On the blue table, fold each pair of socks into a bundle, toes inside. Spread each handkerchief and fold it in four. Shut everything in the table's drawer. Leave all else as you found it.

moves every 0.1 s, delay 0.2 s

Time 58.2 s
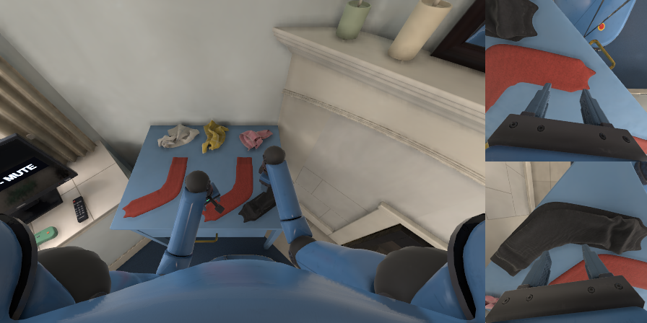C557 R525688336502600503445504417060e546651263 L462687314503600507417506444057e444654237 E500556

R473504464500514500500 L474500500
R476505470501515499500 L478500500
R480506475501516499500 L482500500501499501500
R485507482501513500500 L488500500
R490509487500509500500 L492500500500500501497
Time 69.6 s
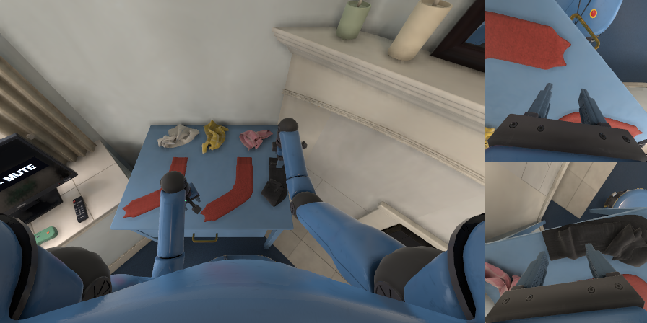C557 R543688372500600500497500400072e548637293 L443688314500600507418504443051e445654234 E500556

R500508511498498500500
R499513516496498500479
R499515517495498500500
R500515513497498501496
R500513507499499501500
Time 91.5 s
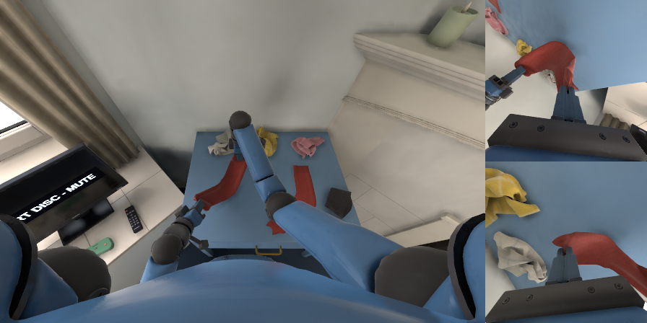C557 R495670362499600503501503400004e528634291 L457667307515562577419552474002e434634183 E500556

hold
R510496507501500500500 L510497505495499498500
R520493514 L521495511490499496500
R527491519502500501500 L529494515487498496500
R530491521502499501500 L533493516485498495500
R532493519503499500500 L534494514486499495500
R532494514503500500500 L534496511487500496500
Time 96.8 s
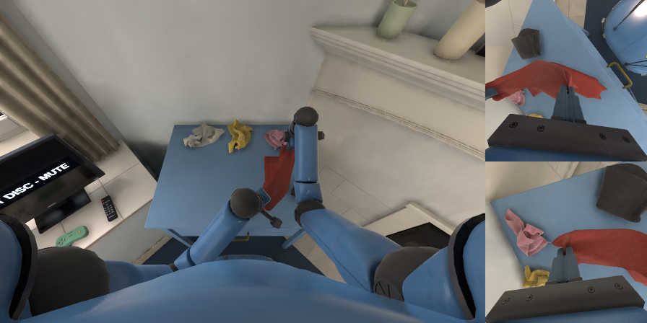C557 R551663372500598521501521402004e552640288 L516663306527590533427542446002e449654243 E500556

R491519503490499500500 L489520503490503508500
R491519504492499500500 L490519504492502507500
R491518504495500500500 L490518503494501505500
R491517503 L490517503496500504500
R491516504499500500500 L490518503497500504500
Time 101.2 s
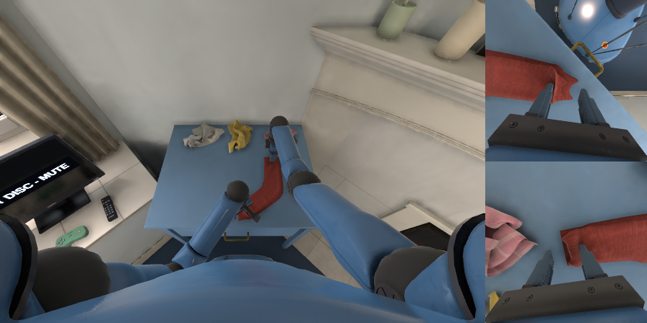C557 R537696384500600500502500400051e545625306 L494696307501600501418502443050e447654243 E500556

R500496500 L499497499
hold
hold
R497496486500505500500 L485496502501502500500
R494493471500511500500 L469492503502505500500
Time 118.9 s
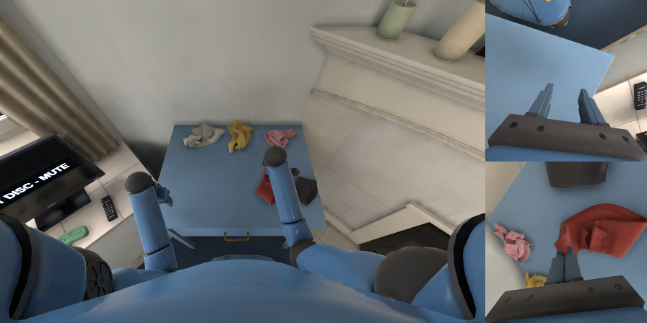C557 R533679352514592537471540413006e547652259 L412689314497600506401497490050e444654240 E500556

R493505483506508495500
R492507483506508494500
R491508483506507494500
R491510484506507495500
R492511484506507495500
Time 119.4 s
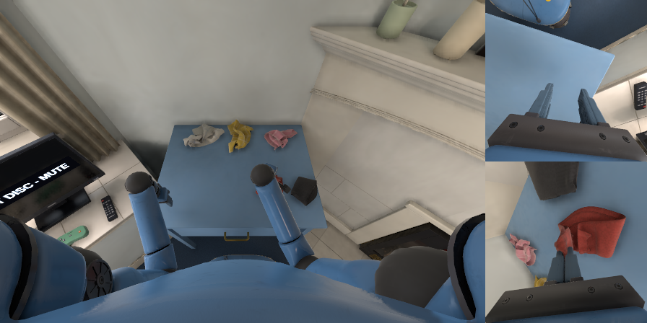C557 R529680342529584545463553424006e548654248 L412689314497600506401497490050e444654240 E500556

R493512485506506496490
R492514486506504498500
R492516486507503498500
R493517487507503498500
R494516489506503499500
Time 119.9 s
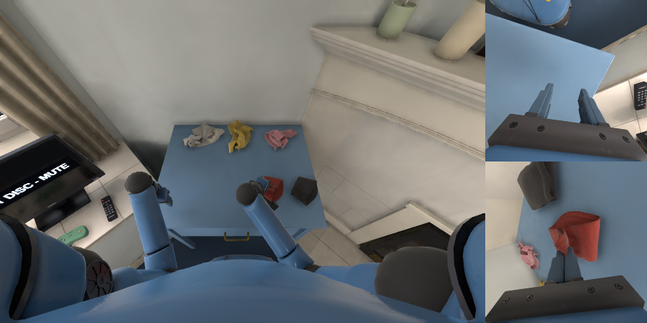C557 R525686334541576551459565436006e550654242 L412689314497600506401497490050e444654240 E500556

R495512491505502499500
R497507495
hold
hold
hold
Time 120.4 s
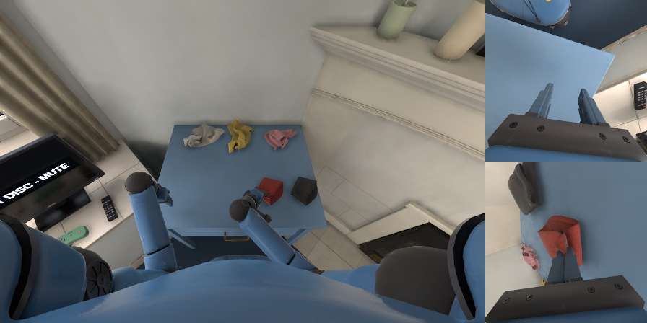C557 R522694329545569556459572444005e553654240 L412689314497600506401497490050e444654240 E500556

hold
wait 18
R497501497
R495502494500500500510
R496502496500500499504
R499501498500500500511
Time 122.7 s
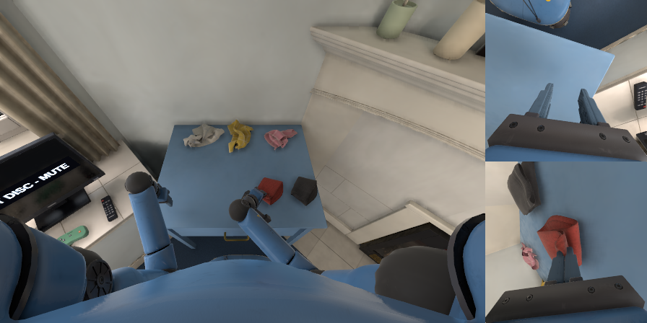C557 R521694328545569556459572444005e552654240 L412689314497600506401497490050e444654240 E500556

hold
R500500500
hold
hold
hold
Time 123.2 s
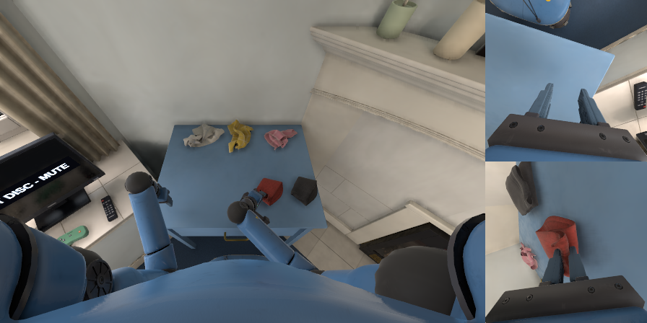C557 R521694327545569556459572444016e553654240 L412689314497600506401497490050e444654240 E500556

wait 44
R500500500500500500508
hold
hold
hold
R499499499500500500505
hold
R498498498500500500503
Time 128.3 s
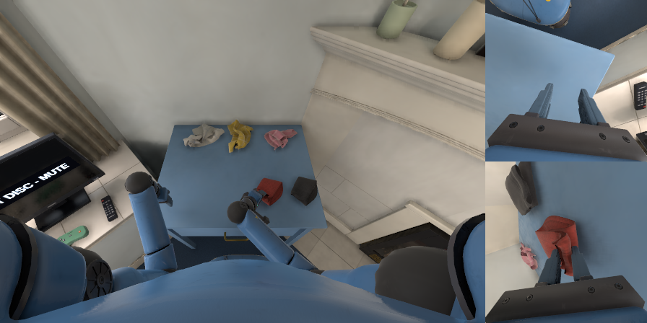C557 R520695327545569556459572444029e552654240 L412689314497600506401497490050e444654240 E500556

R496494494
R493490490
R490486487
R487481488498500501506
R486480496493499504500
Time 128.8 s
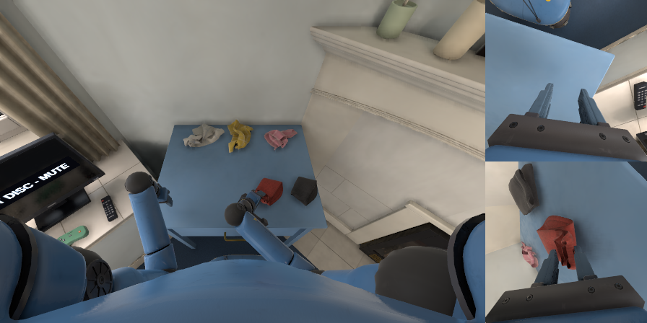C557 R518691324545569556459572444032e553654239 L412689314497600506401497490050e444654240 E500556

R486480504487498507504
R488482510486498508500
R489485511489498507500
R494491507494498504500
hold
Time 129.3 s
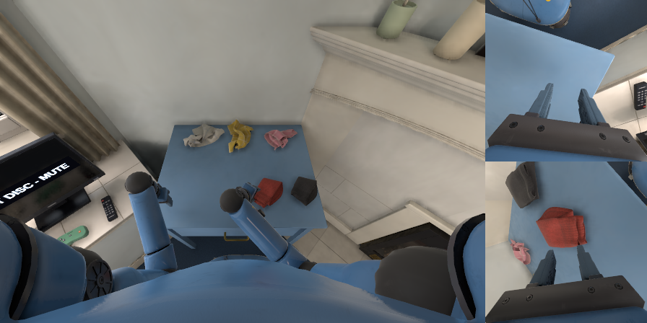C557 R511681324536582544454557432042e547654245 L412689314497600506401497490050e444654240 E500556

hold
hold
R501500507500504502503
R502501514500507505500
R503502519500509507500
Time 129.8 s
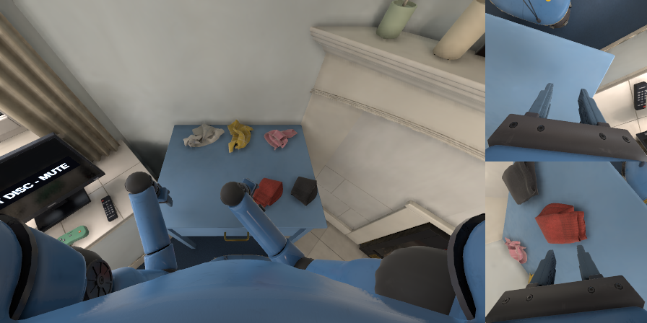C557 R510679326533585541453553429042e544653248 L412689314497600506401497490050e444654240 E500556

R503502522500510507500
R503501525500511508500
R503501527500512509504
R504501528500512510500
R504501530500513510500
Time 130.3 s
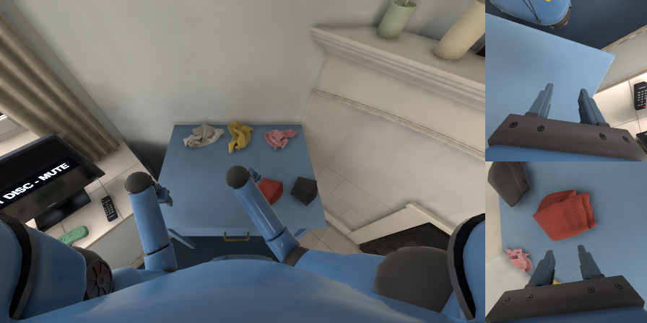C557 R511680338529589535434545440049e541652255 L412689314497600506401497490050e444654240 E500556

R504502532500514510500
R504502532500514511504
R504501532500514511500
R504501531500514511500
R504501531500513510500
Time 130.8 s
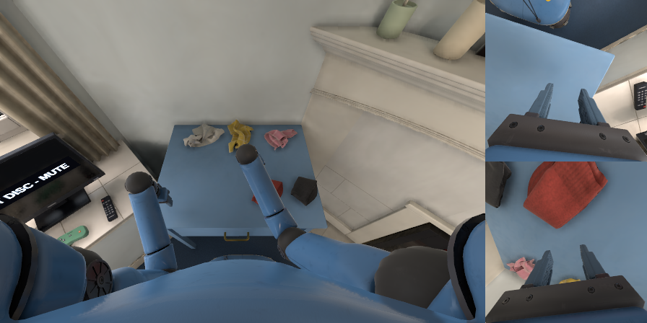C557 R513682355519594528413529460053e537648268 L412689314497600506401497490050e444654240 E500556

R504501530500513510503
R504501529500513510500
R503501527500512509500
R503500524501510508500
R503500522501509507504
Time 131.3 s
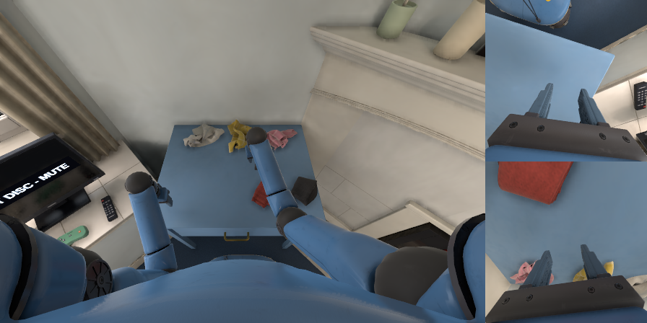C557 R515683371507597524402511483056e537642282 L412689314497600506401497490050e444654240 E500556

R502500518500508506500
R501500514500506505500
R501500508500503503500
hold
hold
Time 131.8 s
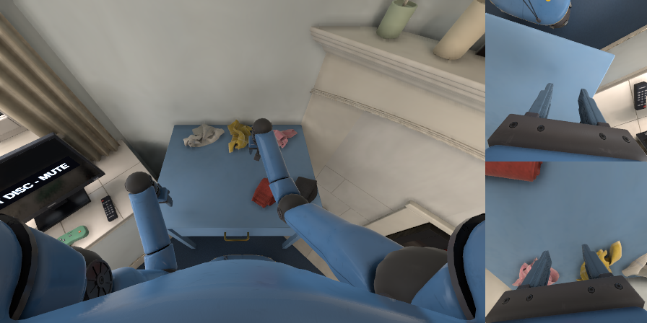C557 R516683381499597524400500498060e538637291 L412689314497600506401497490050e444654240 E500556

hold
hold
B500501500
B502508500
B507522501
B511537502
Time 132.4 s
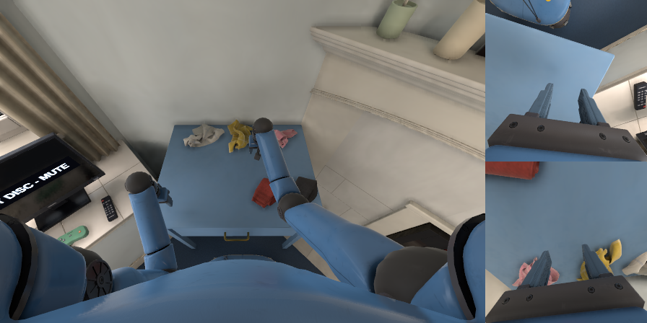C557 R516683382499597524400499498060e538636292 L412689314497600506401497490050e444654240 E500556

B514548502
B516553502
B516552502
B514546502
B510535501
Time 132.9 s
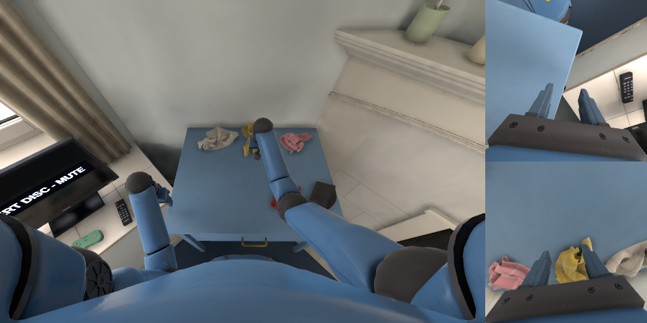C557 R517683382499597524400500498060e542637290 L413689314497600506401498490050e449654239 E500556

B506521501
hold
hold
hold
hold
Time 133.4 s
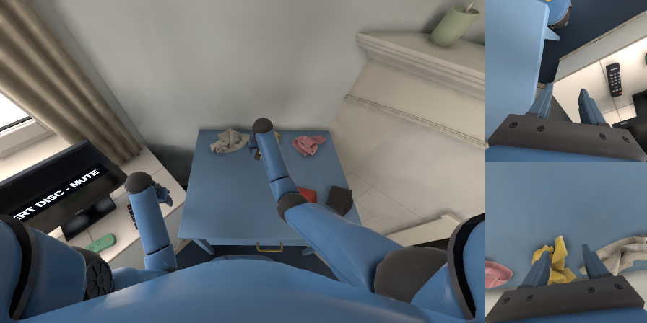C557 R517683382500597523400500498060e539636291 L413690314497600506401498490050e445654240 E500556

hold
hold
hold
hold
hold
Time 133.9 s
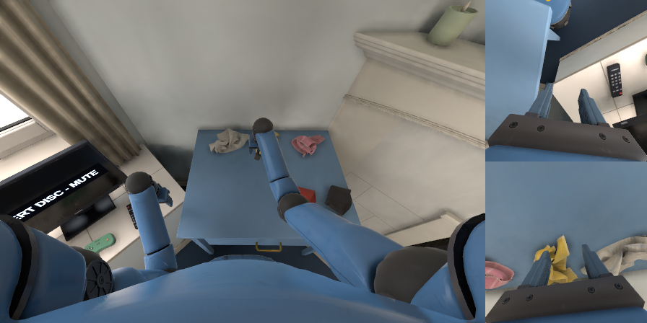C557 R517683382499597524400500498060e539636291 L413689314497600506401498490050e445654240 E500556

hold
R504511502494503500492
R508522504489507501486
R508525505487508501500
R505524503488507501500
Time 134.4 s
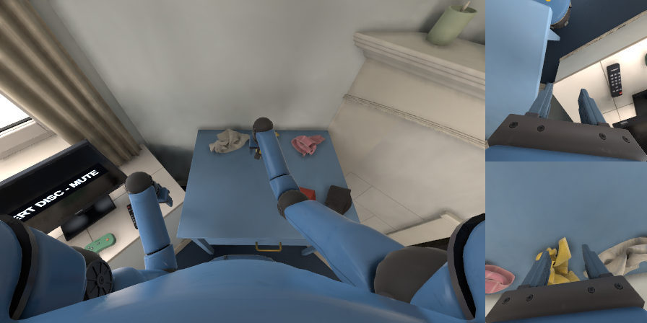C557 R518686383500598518400499502060e538635294 L412689314497600506401497490050e444654240 E500556

R503521501492505500500
R502518500496503500500
R500515500497502500500
R499512500498502500500
R499506501
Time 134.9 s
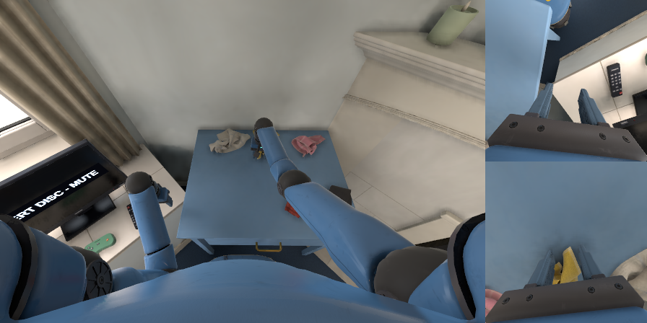C557 R520698383500600501401500512046e537624305 L412689314497600506401497490050e444654240 E500556

hold
hold
hold
hold
hold
R500501500
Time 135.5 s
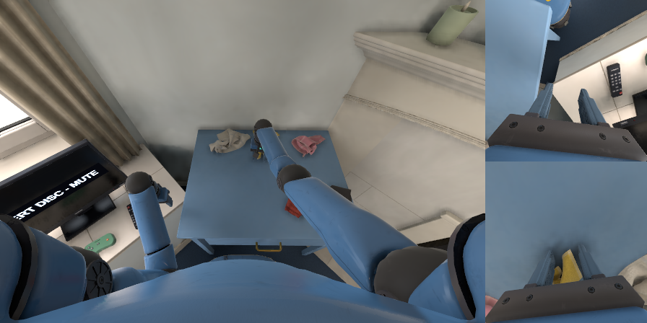C557 R520701384500600500401500513046e537621308 L412689314497600506401497490050e444654240 E500556

R500502500
R500502500500500500493
hold
hold
hold
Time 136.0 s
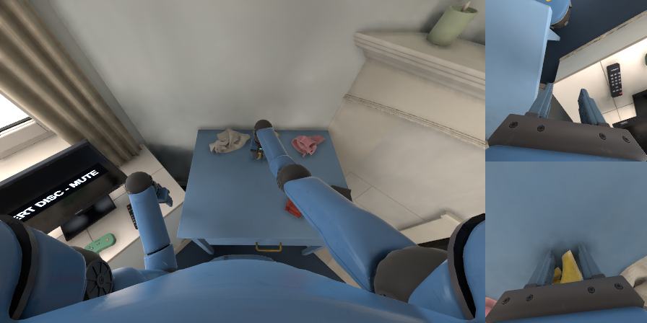C557 R520702384500600500401500513046e537620309 L412689314497600506401497490050e444654240 E500556

hold
R500501499
R500502499500500500494
hold
R500502500
hold
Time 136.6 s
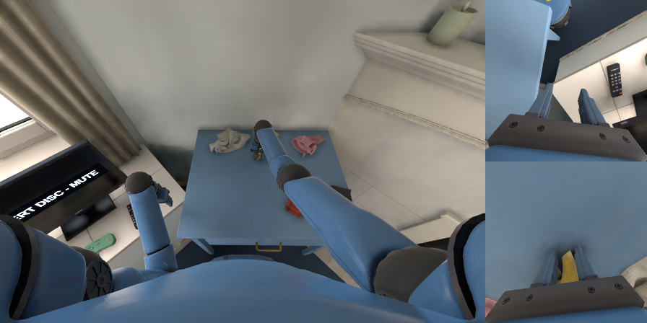C557 R520702384500600500401500513033e537620309 L412689314497600506401497490050e444654240 E500556

R500503500500500500493
hold
hold
hold
R501503500500500500493
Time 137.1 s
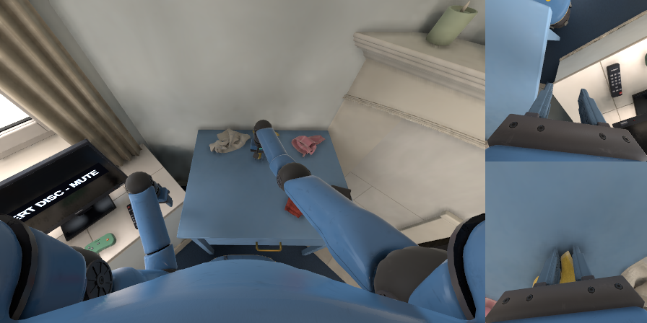C557 R520702384500600500401500513027e537620310 L412689314497600506401497490050e444654240 E500556

hold
hold
hold
R500503500500500500492
hold
hold
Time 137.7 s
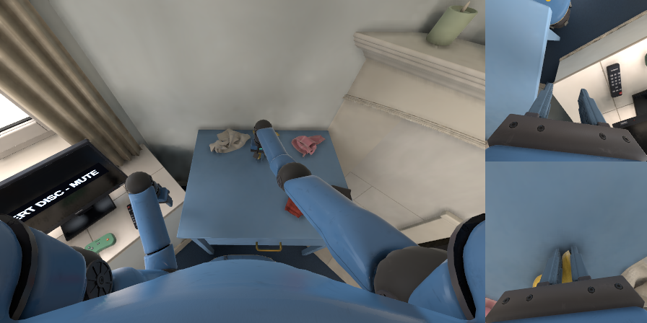C557 R520702384500600500401500513014e537620310 L412689314497600506401497490050e444654240 E500556

hold
R500503500500500500494
R500503500500500500494
R500503500500500500495
hold
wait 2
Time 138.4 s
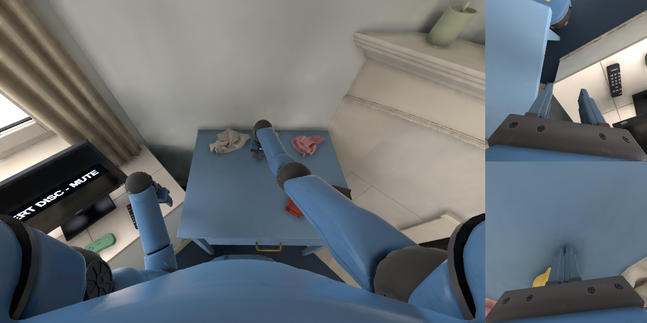C557 R520702384500600500401500513003e537619310 L412689314497600506401497490050e444654240 E500556

hold
R501504500
hold
hold
R500503500
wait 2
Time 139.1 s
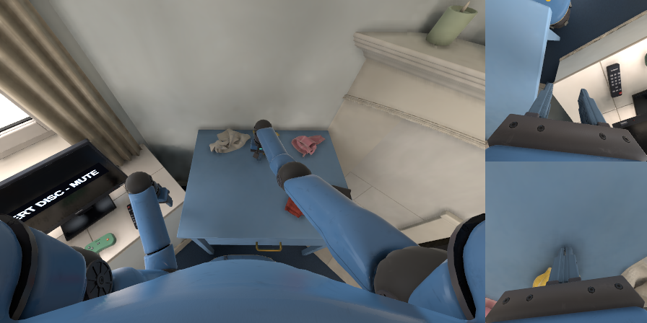C557 R520702384500600500401500513002e537619310 L412689314497600506401497490050e444654240 E500556

hold
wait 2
R499491499
R497482496
R496474494502500500500
R496471493503499500500
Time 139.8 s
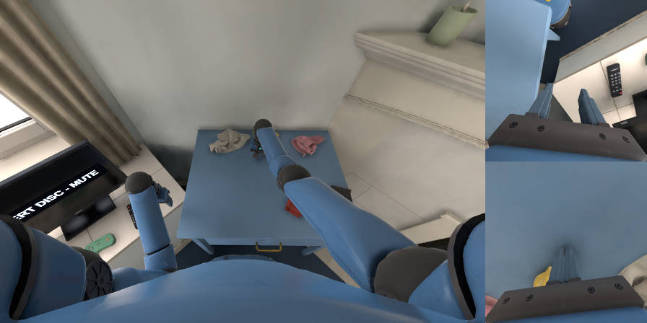C557 R519699383500600500401500513002e537621308 L412689314497600506401497490050e444654240 E500556

R495469492508499500500
R495470492512498500500
R496474491512498499500
R496478492510498499500
R498487496506499500500
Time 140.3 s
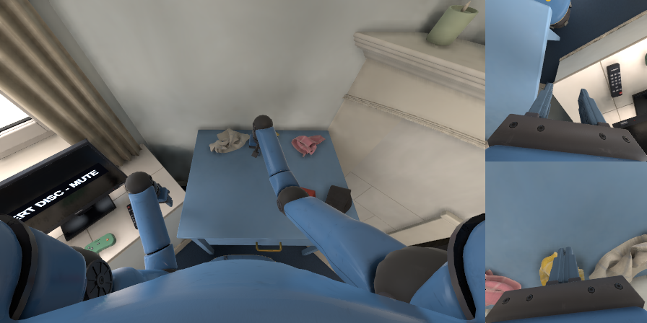C557 R517684379500599514401498511002e538633296 L412689314497600506401497490050e444654240 E500556

hold
hold
hold
hold
hold
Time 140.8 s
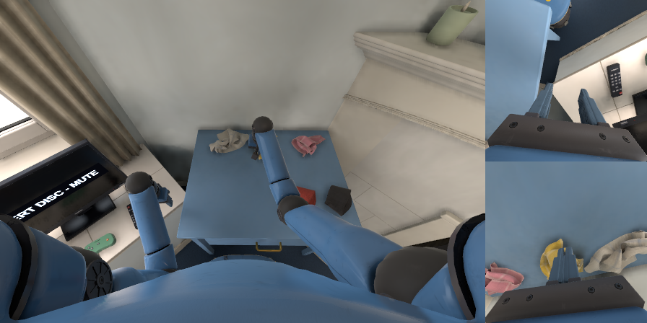C557 R516679378500598521400498509002e538637290 L412689314497600506401497490050e444654240 E500556

R499490498504498500500 L503498501502503500500
R499480497509495500500 L506496503505505499503
R499474497512493500500 L509494503507507499500
R499470497513492500500 L510493503507508499504
R498466496515491500500 L511492505508509499500
R498464496516491499500 L511492506509510499500
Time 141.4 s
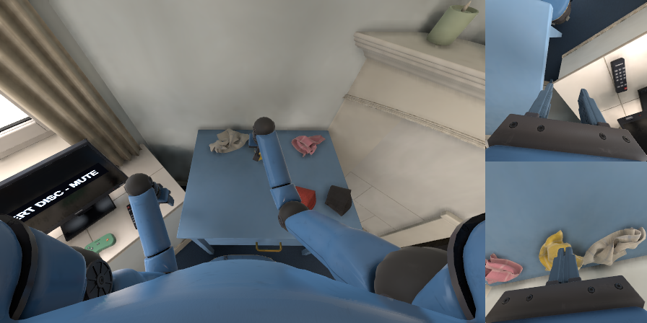C557 R516672377498595532400497503002e539641285 L415688315498599513400499496053e445654237 E500556

R498464496516491499500 L513493506509510499500
R497464496515491500500 L514493506509509498500
R496464496514492501500 L514492506509509497503
R496465495512494502500 L515492507510509497500
R496466494510495502500 L517492508511509497500
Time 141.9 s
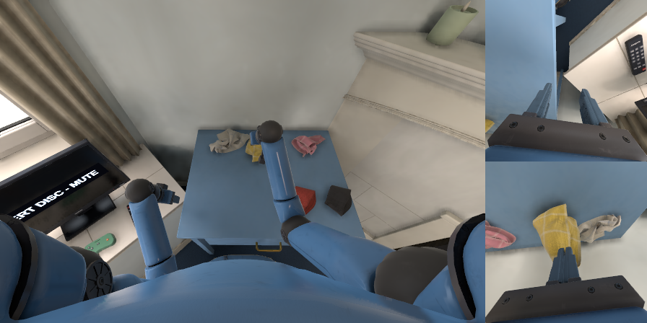C557 R514652375491582557401499485002e541646276 L421684318504596528401500514054e448654232 E500556

R495465493509495502500 L519491508512509496500
R494464493510495503500 L521491509512509496500
R493464493510495503500 L522491510512509496503
R493465492510494503500 L523491510512509495500
R492466492511494503500 L524492509512509495500
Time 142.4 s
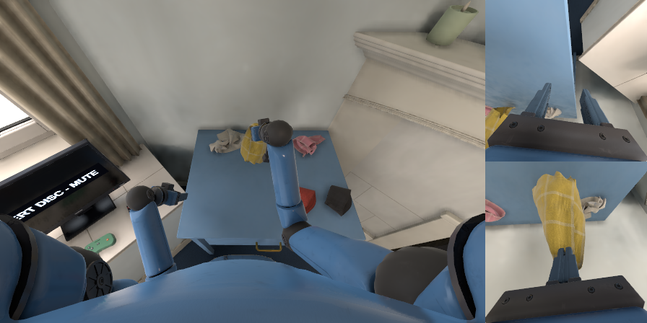C557 R512633371481568571403499475002e541647274 L431679322516588546405501531057e450653225 E500556

R493467492511495503500 L525493510513510495500
R493468492510495503500 L526494510513511494500
R493468491509495503500 L529495510512512493500
R492469490508495503500 L530495510512512493500
R493473491507496503500 L527495509511511493500
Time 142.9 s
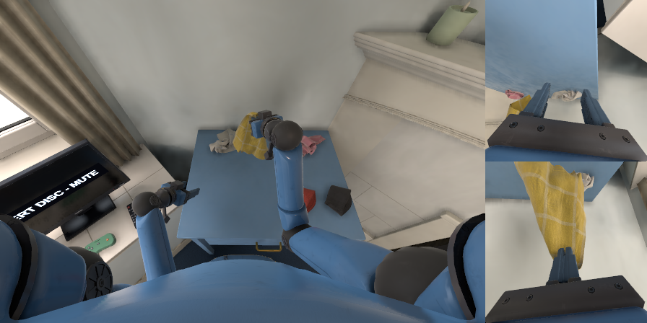C557 R508614367470552580406500465002e541647273 L445675328534573560413500549060e451652220 E500556

R494479493506497502500 L522496507508510494500
R497488496503498501500 L512497504505506496500
R499496499 L504499501
hold
hold
